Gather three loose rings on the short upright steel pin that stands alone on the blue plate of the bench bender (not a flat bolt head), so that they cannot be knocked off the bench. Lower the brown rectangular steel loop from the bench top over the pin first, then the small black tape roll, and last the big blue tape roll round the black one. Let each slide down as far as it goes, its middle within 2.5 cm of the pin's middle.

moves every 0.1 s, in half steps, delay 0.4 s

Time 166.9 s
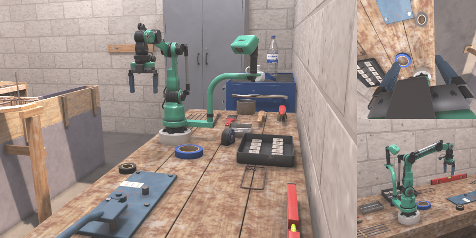C513 R468543542500600500404500529076

hold
R510504497
R523512492497500500500
R546526481493500503500
R570540471490500503500
R586548466488500503500
R596552463488500503500
R597552461488500503500
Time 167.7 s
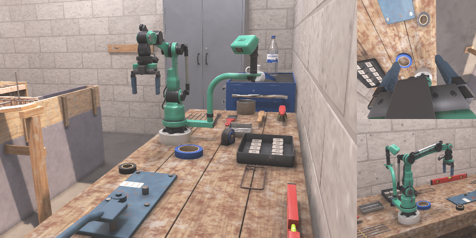C513 R471545541500600499404500529076

R594550462488500503500
R594550462486500502500
R597552461486500502500
R597552461488500503500
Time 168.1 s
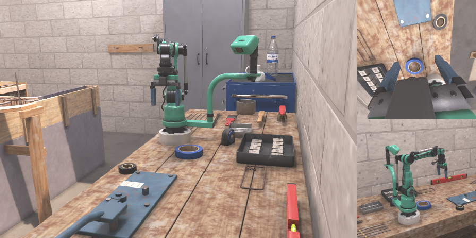C513 R489555534496599490404499529076

R597552461488500503500
R594550462486500502500
R597552461486500502500
R596552463488500503500
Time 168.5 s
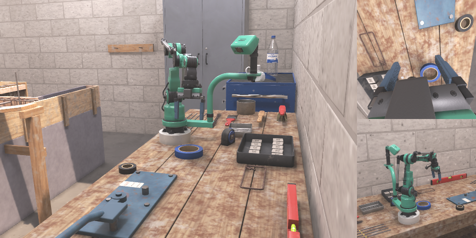C513 R509566526494598481404500529076

R596552463488500503500
R596552463488498503500
R594552462488498503500
R586556466488500503500
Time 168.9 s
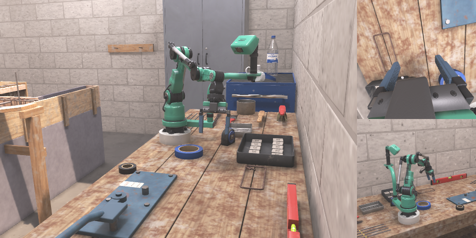C513 R529577518491596472404500530076

R577562469489500502500
R555560478492500501500
R528550488
R511534495
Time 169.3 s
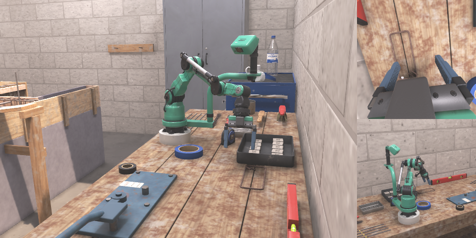C513 R549588510488593464404499529076

hold
hold
R499502502
R499518502
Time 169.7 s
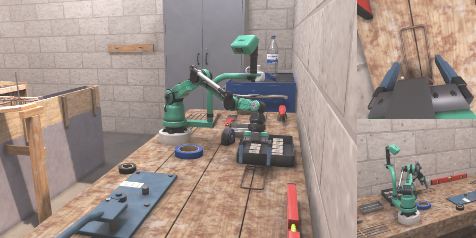C513 R559599507487591460404500530076

R499532504500498500500
R500536503
R499532502
R500524500
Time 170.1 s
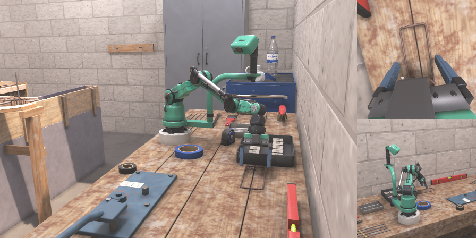C513 R559601507487591460404500529076

R500514500
R500508500
hold
R500502500500500500460
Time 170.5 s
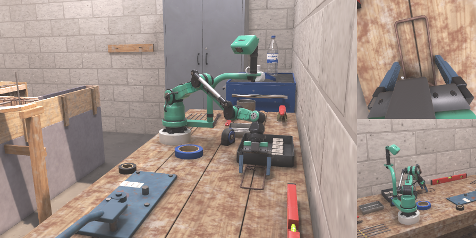C513 R559608507488591459404500529076

R500502500500500500460
R500502500500500500460
hold
R500502500500500500460
R500502500500500500490
R500502500500500500490
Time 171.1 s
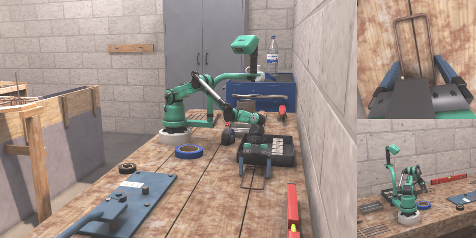C513 R559609507488591459404500529076

R500502500500500500490
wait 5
R500486500
R498470499
R491446496
R476430492500498500500
R450440481500492500500
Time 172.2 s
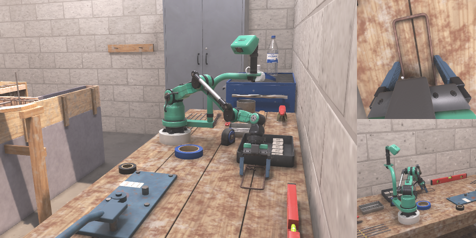C513 R559609507488590459404500529072

R424464472500490500500
R409484466500488500500
R401494463500486500500
R401498463500486500500
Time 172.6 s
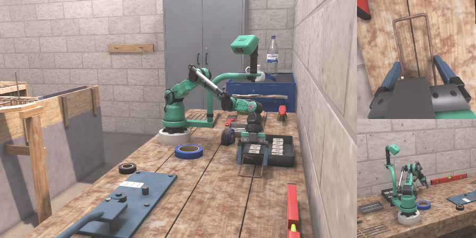C513 R555597506489591459404500527072

R401500463500486500500
R403500464500488500500
R401500463500488500500
R401500463499486502500
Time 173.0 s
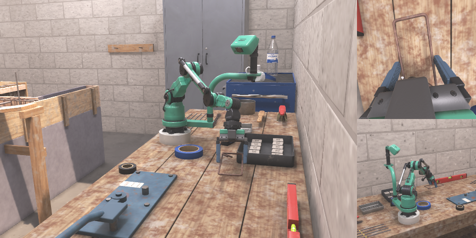C513 R536594499493591458402501518072

R401500463500486503500
R403498464502486501500
R399498462500486500500
R401500463498486499500
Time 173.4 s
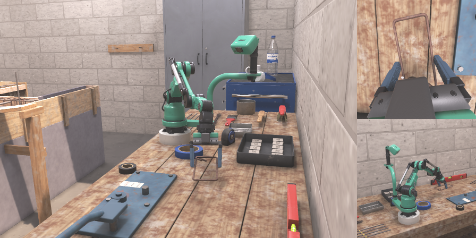C513 R515594491497591458400501509072

R403500464499486502500
R405502464499488502500
R415506468500488500500
R438512477500492500500
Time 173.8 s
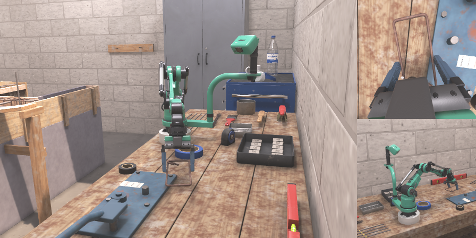C513 R495594483501591458400500498072

R464516489500496500500
R486512495
hold
hold
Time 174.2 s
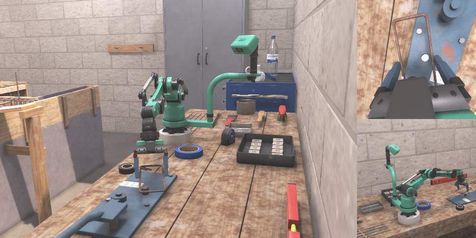C513 R476595476505591458401500489072

R500500500
hold
R500502500
R500516503
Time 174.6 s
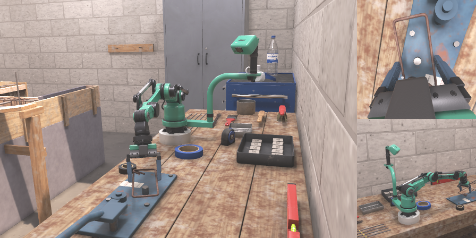C513 R473597475505591458401500488072

R500532503
R499538502
R499534502
R499524502
R500514500500498500510
hold
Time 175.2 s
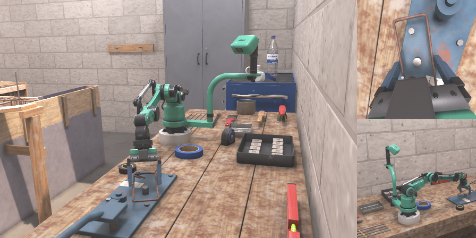C513 R473600476505591458401500488072

hold
hold
hold
hold
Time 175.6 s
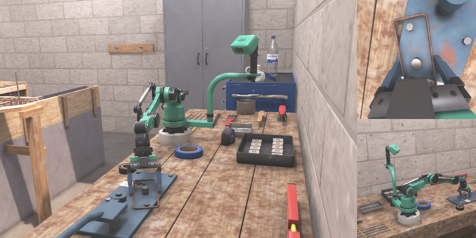C513 R473606476505591458401500488072

R500486500
R496468505
R490450525
R481444548497500500500
R469460574496500499500
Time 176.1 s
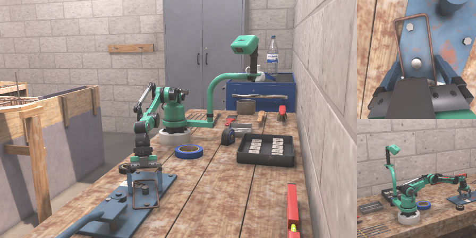C513 R473606476505591458401500487076

R462482594496500499500
R461496602496500499500
R461500602496500499500
R459500601496500499500
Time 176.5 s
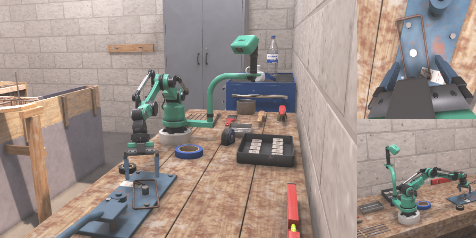C513 R470596482505590457401500487076

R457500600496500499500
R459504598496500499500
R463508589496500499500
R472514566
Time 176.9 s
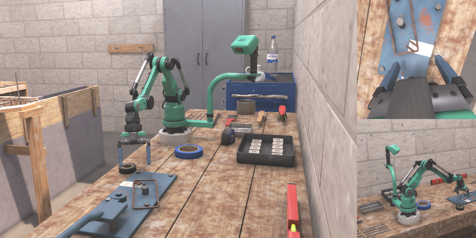C513 R463594501506589454401500487076

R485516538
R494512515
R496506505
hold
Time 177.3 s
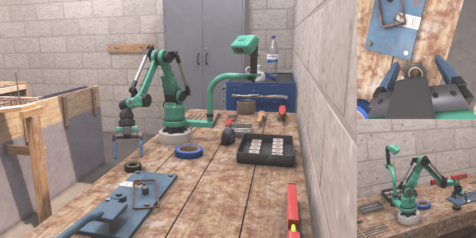C513 R454595523506587450401500488076

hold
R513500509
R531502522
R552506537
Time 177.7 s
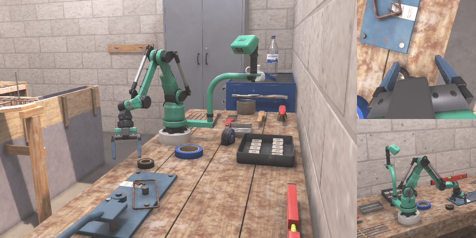C513 R452598526506587450401500488076

R560510546
R548520537
R526528519
R510532507
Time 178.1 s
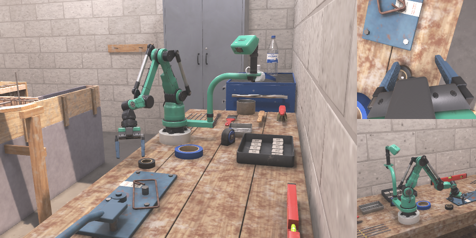C513 R456598529506587451401500487076

R503530502
R500522500
R500518500502500501460
R500518500502500504460
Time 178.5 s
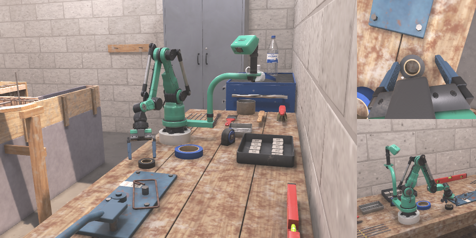C513 R465602536506587450401500488076

R500516500501498506460
hold
R497516498501500508460
R501502498500500500503
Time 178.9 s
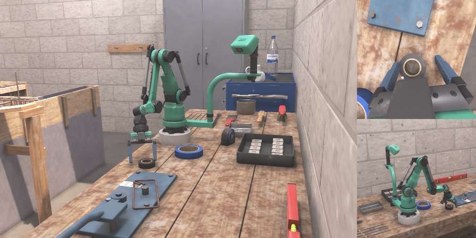C513 R465604536508586450401503488075

hold
hold
hold
hold
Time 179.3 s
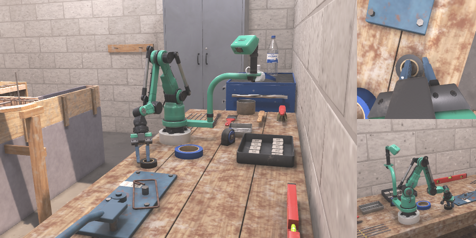C513 R465606536509586450401503487021

R499484502499500504522
R502472501500496507500
R509474504500482507500
R515484506499470504500
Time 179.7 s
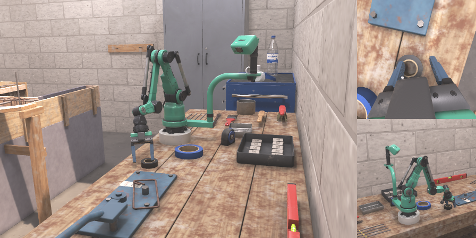C513 R466604536510586450401504488053

R519490508502464501500
R519494508502462501500
R515496506500468500500
R511498505500476500500
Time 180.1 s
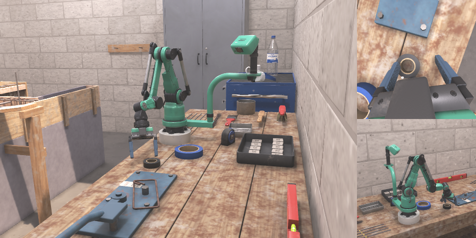C513 R467600537510586450402500480075

R506500502500486500500
R502500501
hold
hold
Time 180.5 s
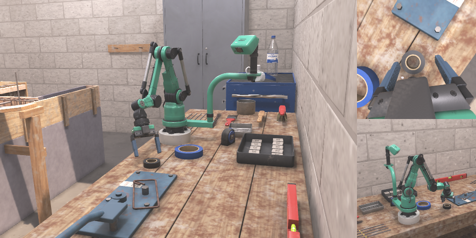C513 R470599538521586454410499457075

R508504499
R516510499501502498500
R514516501
R507522500
R502524501
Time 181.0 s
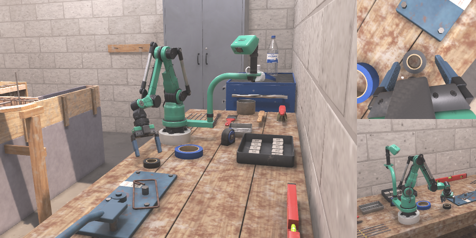C513 R471599538523586455412499453075

R500526500
R500520500
R500514500
hold
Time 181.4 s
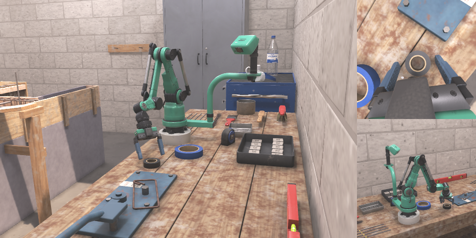C513 R473602538523586456411500454075

hold
hold
R500500500502500501460
R500500500502500501460
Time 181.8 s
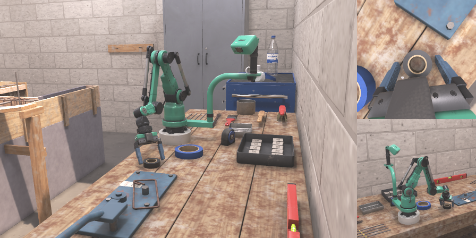C513 R473606538523586456411500454075

R500500500500500500460
hold
R500500500500500500460
R500500500500500500490
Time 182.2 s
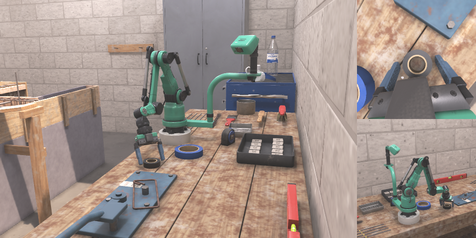C513 R473606538523587456411500454075

R500500500500500500490
R500500500500500500490
hold
hold
hold
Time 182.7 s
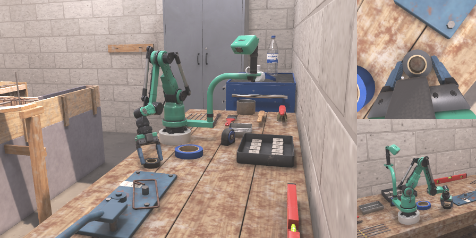C513 R473606538523587456411500454060

hold
R500484500
R500466497
R499444484500502500500
R500432466500506500500
R501444434498510499500
R501470407498514499500
R501490390499518502500
R500498387499520502500
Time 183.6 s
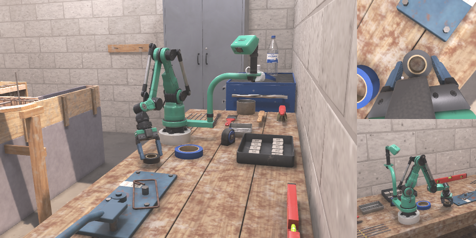C513 R473600537523587456411500454060

R500500384498520499500
R499500388498518499500
R499502388499518502500
R499502388499520502500
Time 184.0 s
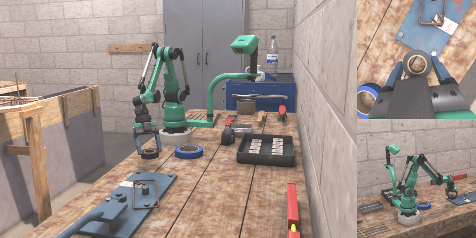C513 R473592520519587454407500462060

R500504391498520499500
R501508400498516499500
R501516427500512500500
R499520460499508502500
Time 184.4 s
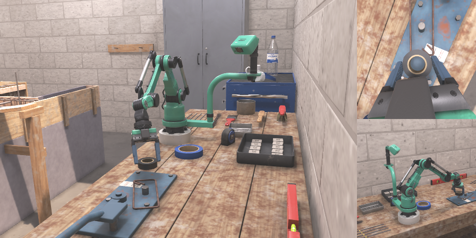C513 R473592496512587452403500475060

R498516482
hold
hold
hold
